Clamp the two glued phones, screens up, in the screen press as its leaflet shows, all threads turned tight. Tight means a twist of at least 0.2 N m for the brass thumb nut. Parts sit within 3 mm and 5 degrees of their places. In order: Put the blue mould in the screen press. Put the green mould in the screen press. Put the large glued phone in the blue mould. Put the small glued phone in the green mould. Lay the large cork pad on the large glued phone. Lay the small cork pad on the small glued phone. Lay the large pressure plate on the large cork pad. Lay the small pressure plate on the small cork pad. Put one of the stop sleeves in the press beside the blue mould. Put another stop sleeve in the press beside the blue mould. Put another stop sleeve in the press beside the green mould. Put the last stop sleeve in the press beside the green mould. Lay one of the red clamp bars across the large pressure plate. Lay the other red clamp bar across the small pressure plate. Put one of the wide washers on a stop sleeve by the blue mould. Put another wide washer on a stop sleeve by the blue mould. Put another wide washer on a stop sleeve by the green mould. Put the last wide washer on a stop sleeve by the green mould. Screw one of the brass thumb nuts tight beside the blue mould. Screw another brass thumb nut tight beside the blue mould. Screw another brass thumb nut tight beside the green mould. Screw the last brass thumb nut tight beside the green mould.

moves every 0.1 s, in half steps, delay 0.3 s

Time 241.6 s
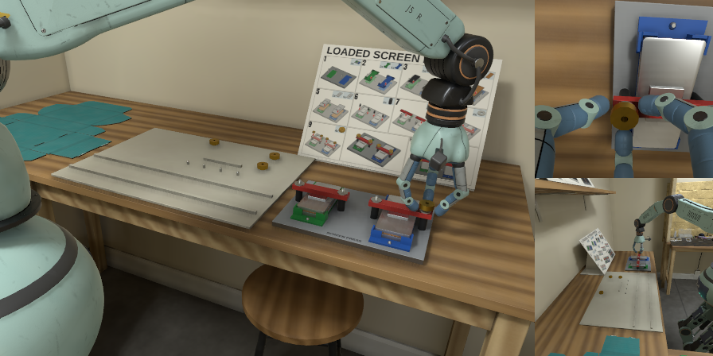C525 R573590419500600500430500571033t500476647i521512646m479512646e499490396

R500500500500434500500t500505500i496497500m504498500
Rt500501499i499499499m501500499
Rt500505498i494496497m506497497
R500500500500508500500t500508496i489493494m511494494
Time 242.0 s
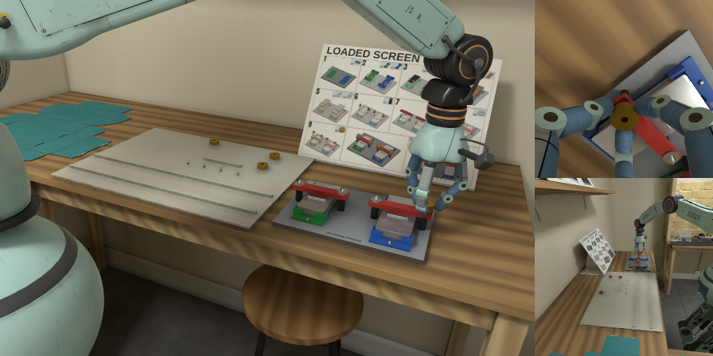C525 R573590419500600500400500503025t500480647i518511647m482510647e499490396

R500500500500546500500t500511495i487492493m514492493
R500500500500586500500
R500498500500608500500
R500498500502610501500
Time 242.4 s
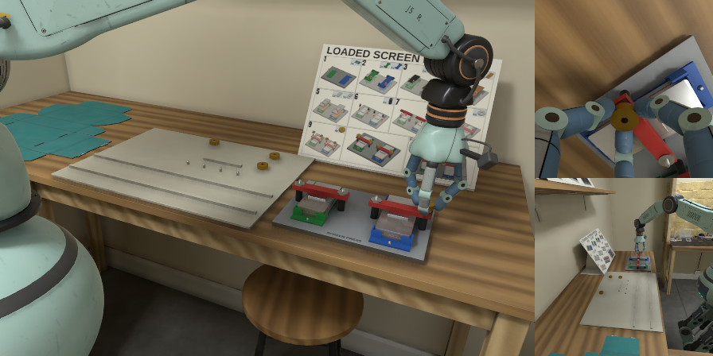C525 R573591419500600500400500505022t500482646i517510646m483510646e499490396

R500498500502612501500m512492494
R500498500500610500500
R500498500500610500500
R500498500500612500500
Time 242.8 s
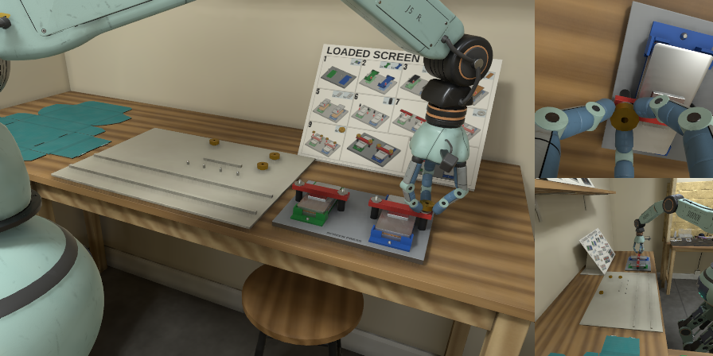C525 R573591419500600500434500575022t500482646i517509646m484510646e499490396

R500498500502612501500
R500498500502610501500
R500498500500610500500i487494493
R502498501500612500500
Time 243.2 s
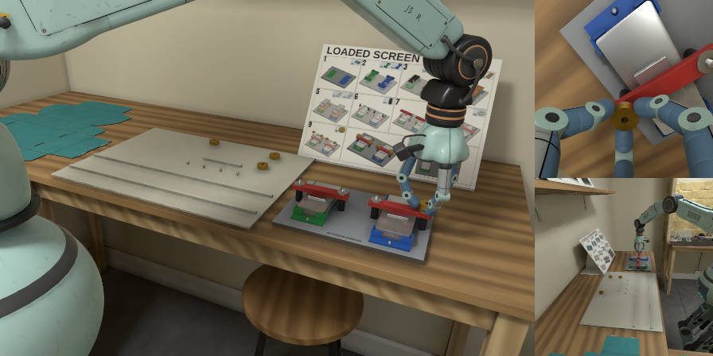C525 R573591419500600500510500599022t500482646i517509646m484510646e498490396

R502498501500610500500
R500498500502612501500
R500498500503612499500
R502498501500610500500
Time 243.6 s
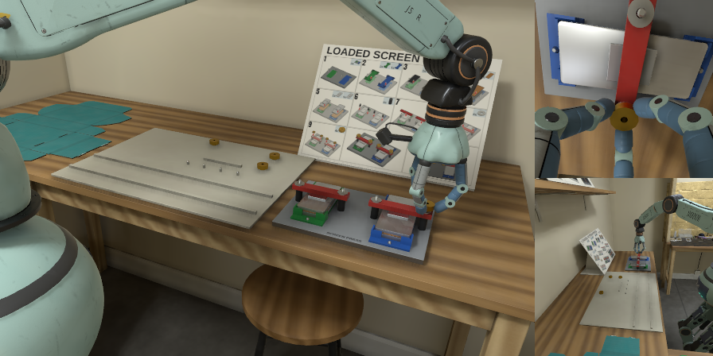C525 R573591419500600499580500560022t500482646i517509646m484509646e499491396

R502498501500610500500
R501498498500610500500
R501498498500612500500i488495494m512493494
R500498500500610500500
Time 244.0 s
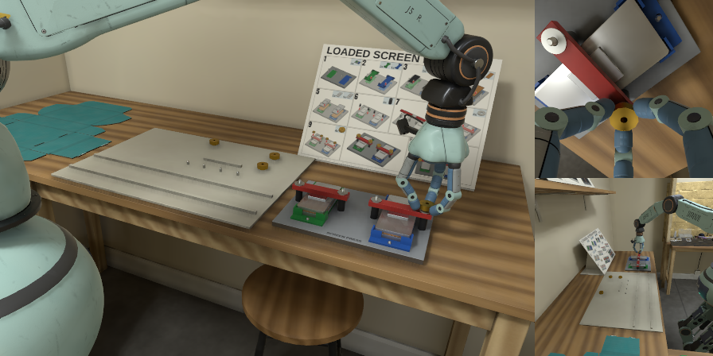C525 R573591419499600500598500482022t500482646i516509646m483509646e499491396

R500498500501610498500
R501498498501612498500
R501498498500610500500
R500498500502610501500
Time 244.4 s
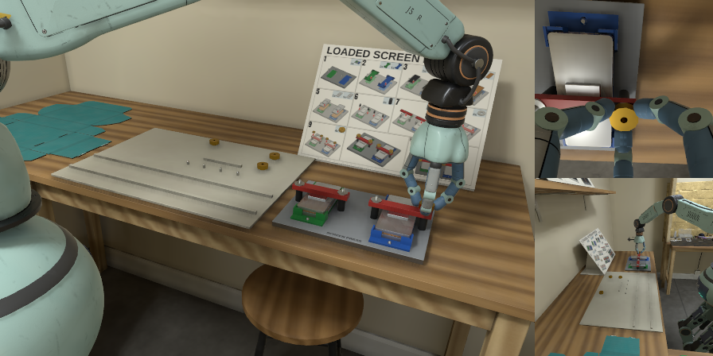C525 R573591419499600500553500415022t500482646i516510646m483509646e499491396

R500498500500612500500
R501498498500612500500t500508497i491495496m509495496
R500498500500610500500t500503499i497498499m503498499
R500498500500604500500t500499500i501501500m499500500
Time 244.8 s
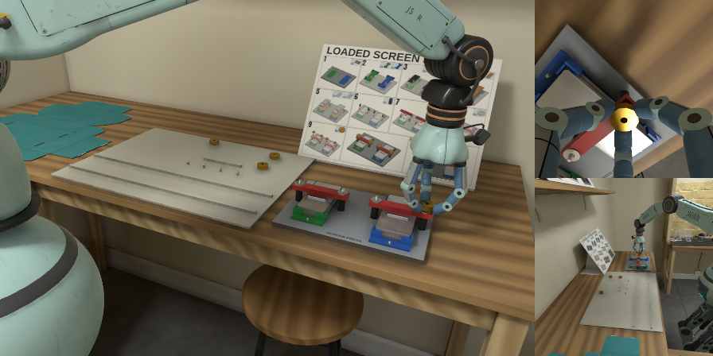C525 R573591419500600500473500404022t500482646i516510646m483509646e499491396

R500498500500566500500t500497500i503502500m497501500
Rt500496500m497501500
R500500500500504500500
hold
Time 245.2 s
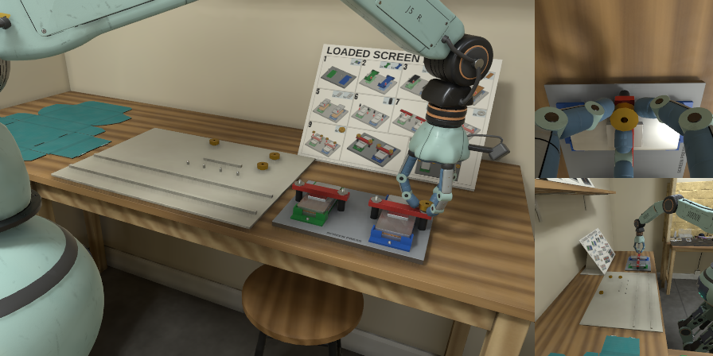C525 R573591419500600500414500449025t500480647i517510646m482510647e499491396

R498500499500492500500t500498500i501500500m499501500
R498500499500456500500i502500500
R500500500500416500500
R500502500500398500500m500501500
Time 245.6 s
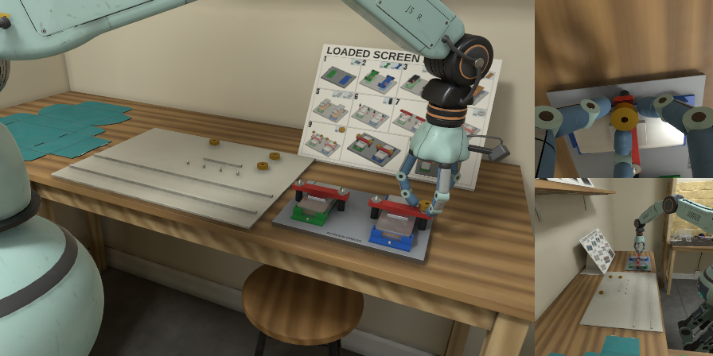C525 R573590419500600500412500452030t500477647i519512646m479511647e499490396

R500500500500396500500
R500500500498394499500
R500500500498394499500i500501501
R500500500500392500500
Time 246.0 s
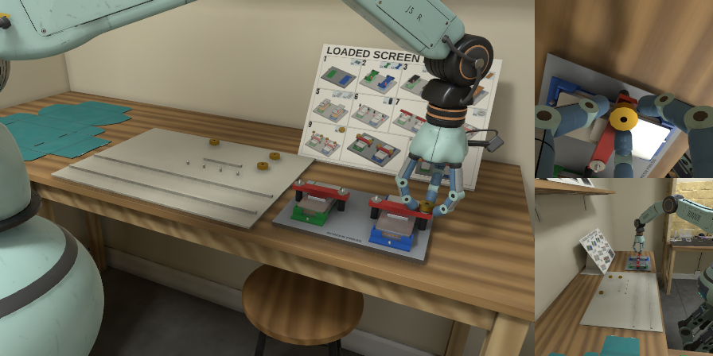C525 R573591419500600500455500411032t500476647i521512646m479512647e499490396

R500500500500396500500
R500500500500394500500
R500500500500392500500
R500500500500394500500
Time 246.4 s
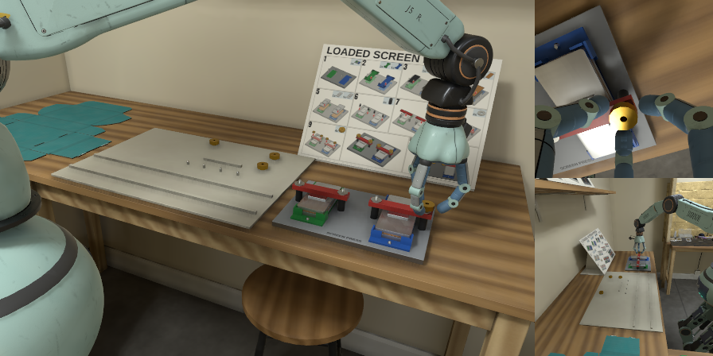C525 R573590419500600500532500405033t500476647i521513647m479512647e499490396

R500500500500396500500
R500500500498394499500
R500500500498394499500
R500500500500392500500
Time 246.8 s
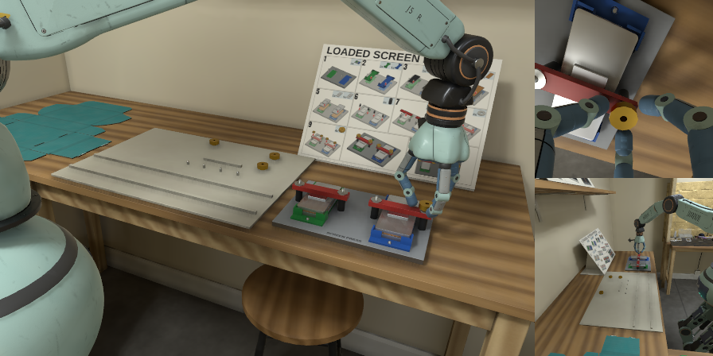C525 R573590419500600500590500456033t500476647i521513647m479512647e499490396

R500500500500392500500
R500500500500396500500
R500500500498394499500
R500500500498394499500
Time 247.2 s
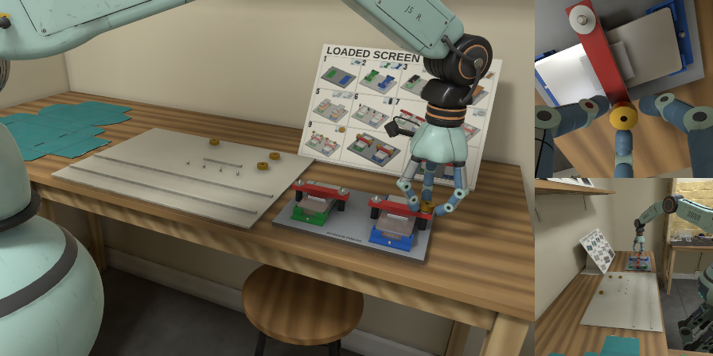C525 R573590419500600500594500533033t500476647i521513647m479512647e499490396

R500500500500392500500
R500500500500394500500
R500502500498394499500
R500500500498394499500
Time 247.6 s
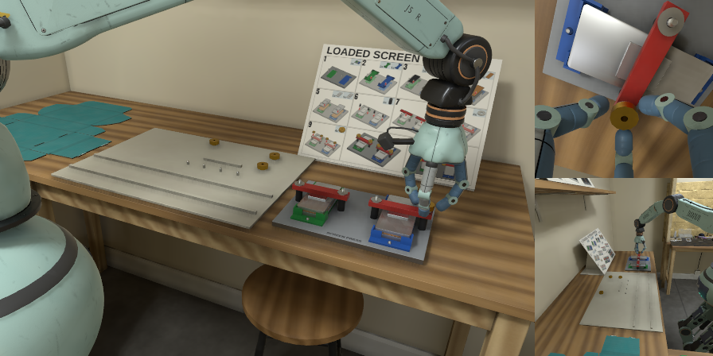C525 R573590419500600500542500591033t500476647i521513647m479512647e498490396

R500500500498394499500
R500500500500394500500
R500500500500394500500t500505500i495497500m504498500
R500500500498392499500
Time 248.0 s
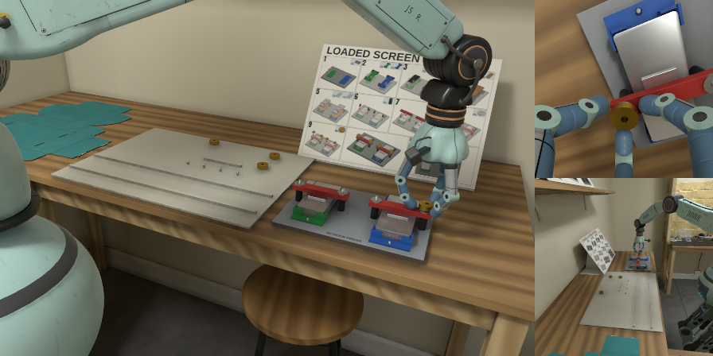C525 R573591419500600500465500594033t500476647i521513647m479512647e498490396

R500500500498402499500t500505500i495497500m504498500
R500500500500440500500t500505500i495496499m504497500
R500500500500478500500t500501500i499499499m504497500
Rt500504498i494496497m505497498
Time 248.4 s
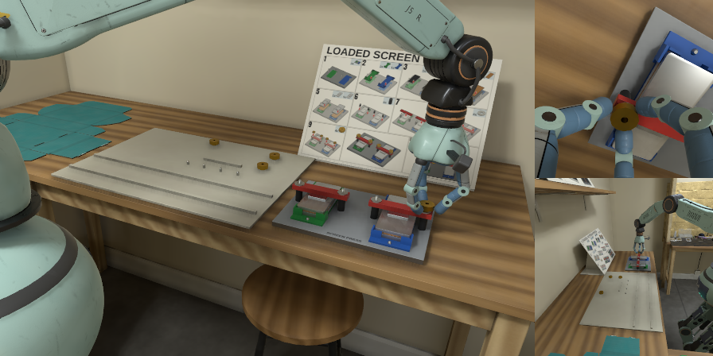C525 R573591419500600500409500541026t500480647i518511647m482511647e499490396

R500500500500508500500t500508496i490493494m510495494
R500500500500544500500
R500500500500584500500i490493495
R500500500500602500500m509495496
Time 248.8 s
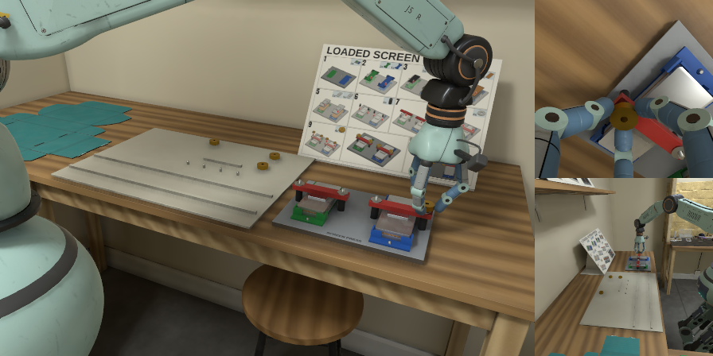C525 R573591419500600500403500524023t500481647i516511647m483509647e499490396

R500500500502604501500t500508496i488494494m510494495
R500498500502606501500t500509496i487493494m511493495
R500498500500608500500t500510496i485493493m512492494
R500498500500606500500t500510496
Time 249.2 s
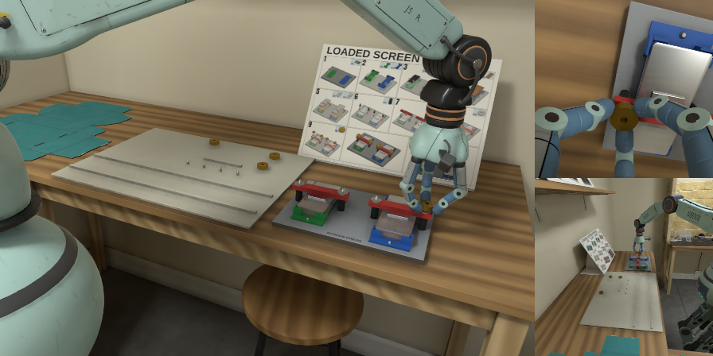C525 R573591419500600500434500575022t500482646i517509647m484510646e498490396

R500498500502604501500
R500500500502606501500t500510495
R500500500500606500500
R500498500500604500500
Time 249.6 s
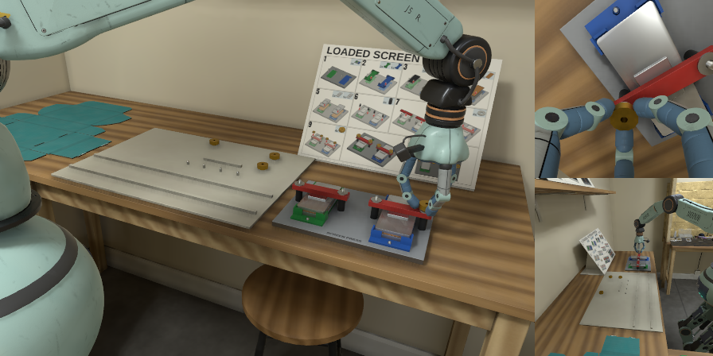C525 R573591419500600500507500600021t500482646i516509647m484510646e498490396

R502498501500606500500
R502498501502606501500
R500498500502606501500
R500498500500608500500
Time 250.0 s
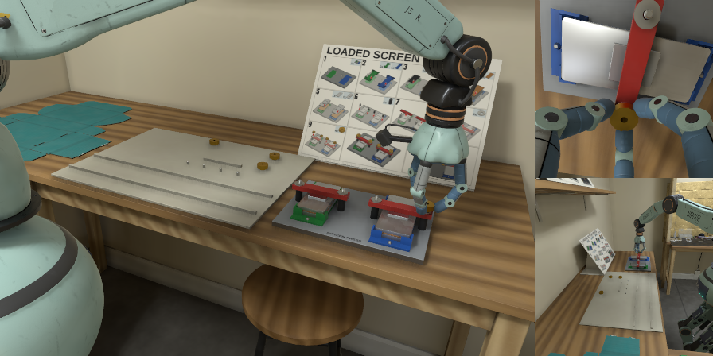C525 R573591419500600500576500565021t500482646i516509647m484510646e499490396

R500498500500606500500t500508497i489495495m509494495
R500498500500606500500t500503499i496498499m503498499
R500498500500600500500t500499500i501501500m499500500
R500500500500560500500t500497500i502502500m497501500
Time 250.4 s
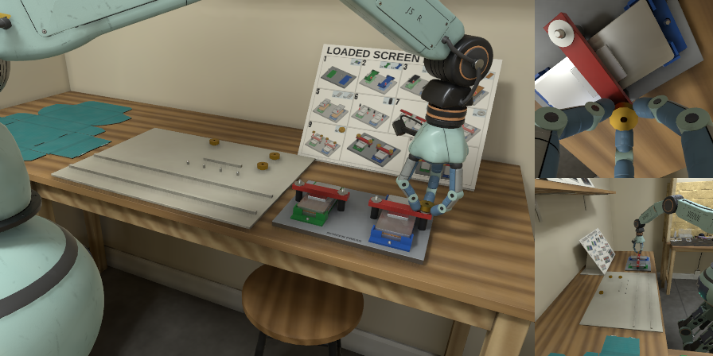C525 R573591419499600500600500492021t500481646i516509647m484510646e499491396

R500500500501524498500t500496500i502504500m496501500
hold
R500500500500500500500t500499500
Rt500499500i502501500m498500500
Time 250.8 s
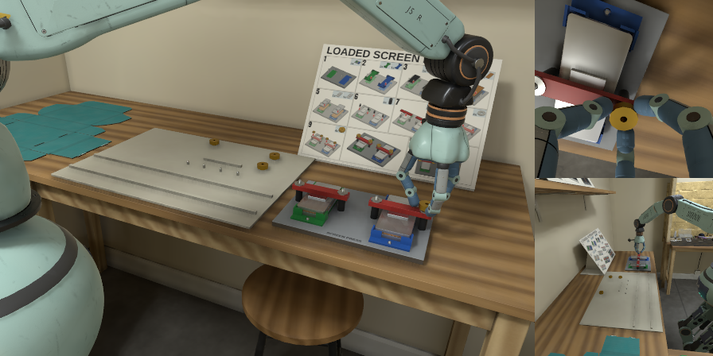C525 R573591419500600500580500440026t500479647i519509647m483512646e499491396

hold
R500500500500492500500t500499500
R500500500500456500500
R500500500500424500500
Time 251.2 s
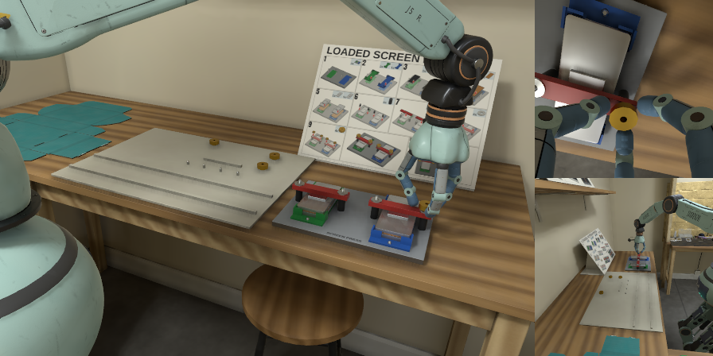C525 R573591419500600500579500439031t500477647i520512647m480512647e499491396

R500500500500444500500
R500500500500478500500
hold
Rt500505500i494497499m504498500
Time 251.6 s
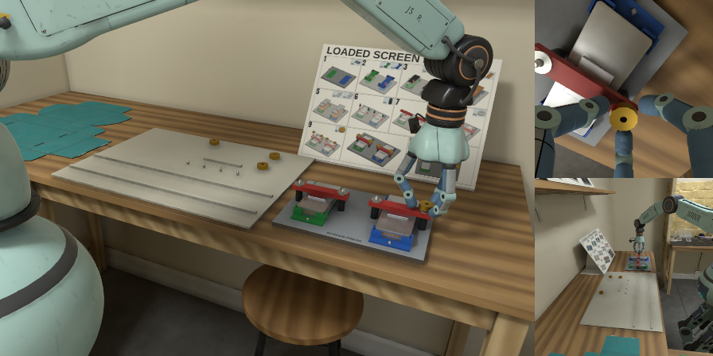C525 R573591419500600500596500471032t500476647i521512647m479512647e499491396

hold
Rt500505500m504498500
Rt500505500i496497500m504497500
Rt500501500i499499500m501499500
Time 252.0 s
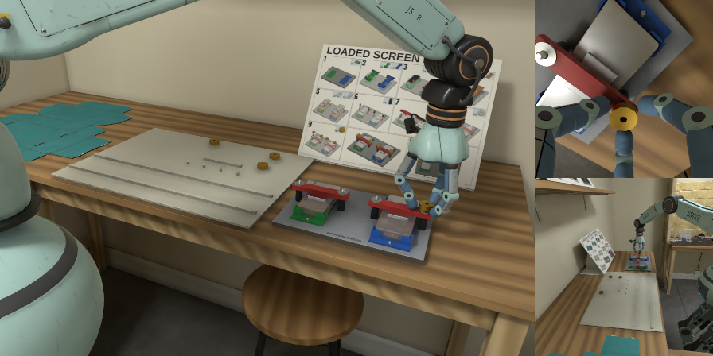C525 R573591419500600500597500475029t500478647i519511647m481511647e499491396

Rt500512494i485491491m515491491
Rt500524486i471483479m529483479
Rt500531479i463479467m537479468
R501498498500502500500t500530480i464479469m536480470
R501498498500514500500t500525485i470482476m530483477
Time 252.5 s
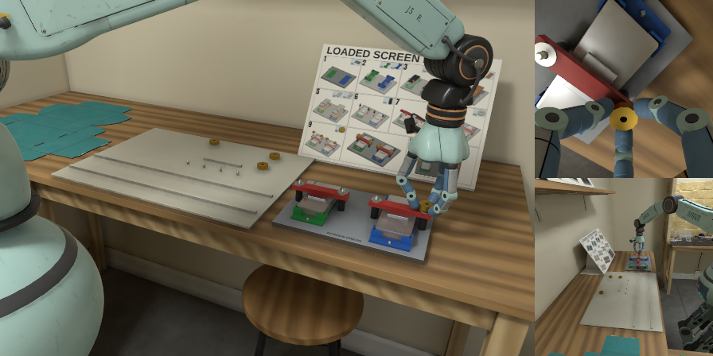C525 R573591419500600500597500475021t500481647i516509646m484509646e499491396

R501498498500528500500t500522488i473483480m528484481
R501498498500540500500t500525485i469482476m530482477
R500498500500550500500t500528483i465481472m533479473
R502498501500554500500t500529481i463482469m533478471
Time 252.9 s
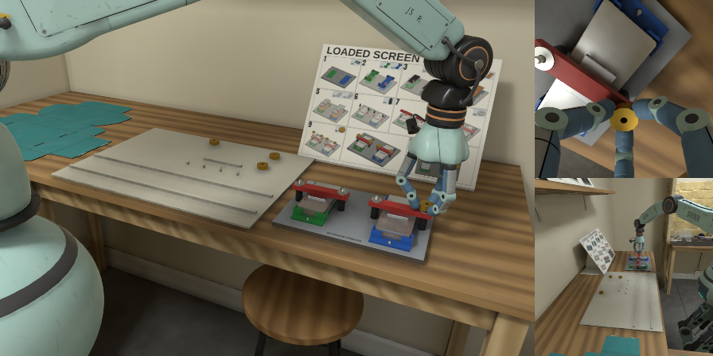C525 R573591419499600500595501468020t500483646i515509646m485510645e499491396

R502498501500554500500
R502498501500554500500i462483469m531477472
R502498501500554500500m531476472
R502498501500554500500
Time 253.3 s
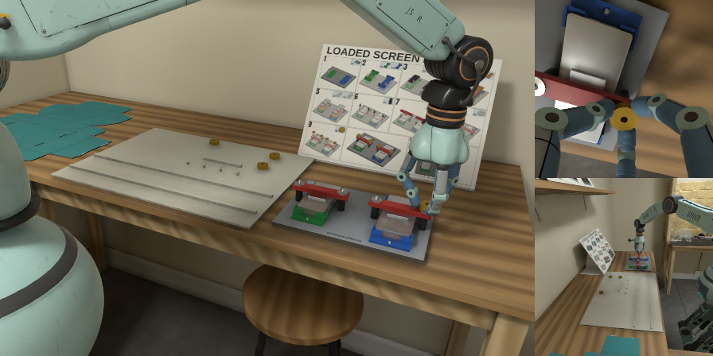C525 R573591419499600500577501436019t500482646i517506646m487511645e499491396

R503498499500554500500i461485470
R503498499500544500500
R503498499501534498500m530474472
R503498499501528498500
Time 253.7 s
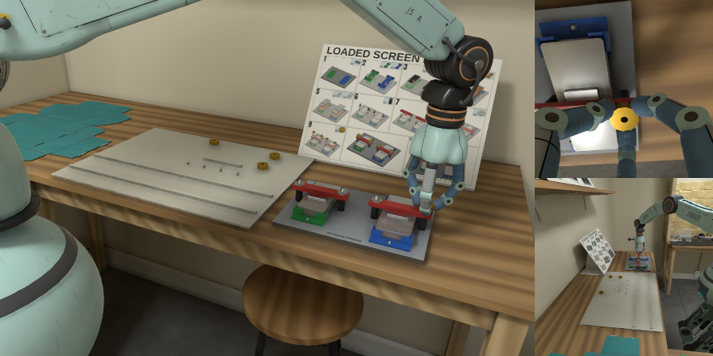C525 R573591419499600500546500411019t500483646i517506646m487511645e499491396

R503498499500526500500
R503498499500528500500i460486469m530474472
R503498499500528500500
R503498499500528500500
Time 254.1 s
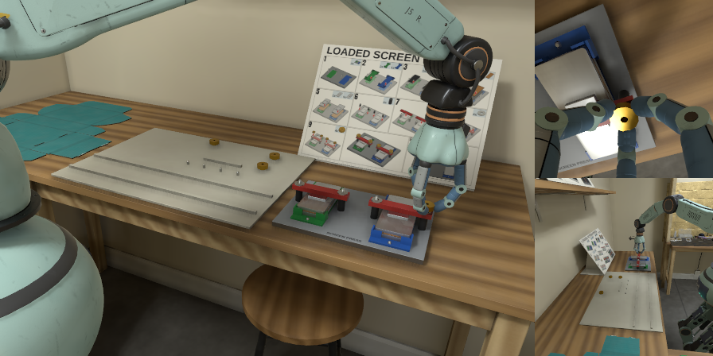C525 R573591419500600501523501403019t500483646i517506646m487511645e499491396

R503498499500528500500t501529481i460487469m529472472
R503498499500528500500
R503498499500526500500
R503498499500518500500t501529481i459488469m528471472
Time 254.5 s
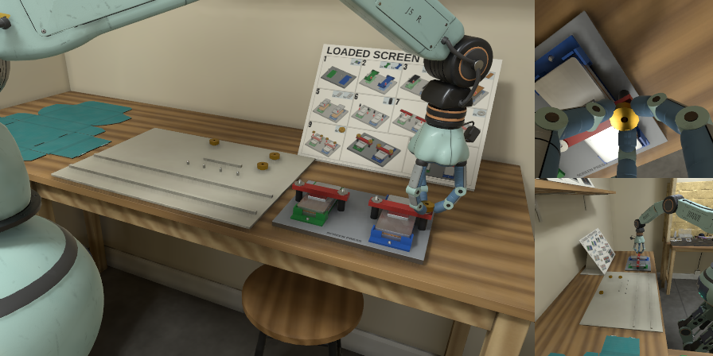C525 R573591419500600500503500400019t500483646i517506646m487512645e499491396

hold
Rt501529481i461490470m529469470
hold
R498498499498502499500t501529481i461491470m529468469
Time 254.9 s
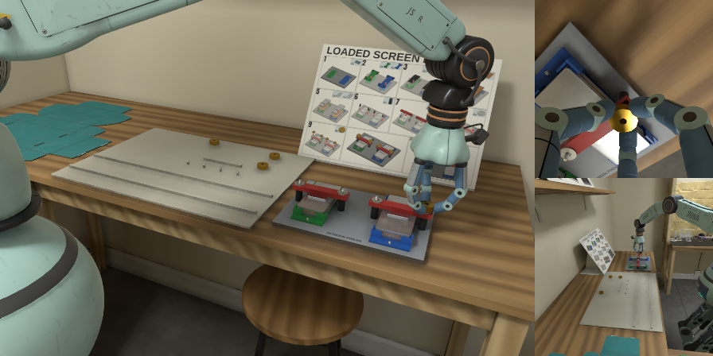C525 R574591419499600500489500401019t500483645i515505645m486513646e499491396

R497498501498508499500
R497498501500516500500
R498498499500520500500t501529481i460492470m528467469
R498498499500518500500
R497498501500512500500t501529481i460494471m527466469
